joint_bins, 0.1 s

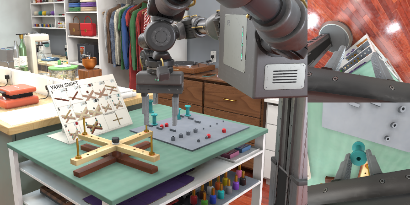R joints 72 85 -85 108 -78 -5 44, 348 -563 186, 0 1 -100, -93 37 1, 32. L joints 120 40 -114 134 -72 14 76, 401 259 336, 0 0 -100, 96 -27 0, 60. Torso joints 896. Base. Camera 509 1138 600, -10 -97 -24, -99 11 -1

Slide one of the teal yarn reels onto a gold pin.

138 117 123 116 124 130 128 0 128 128 128 128 128 128 128 139 128 128 128 128
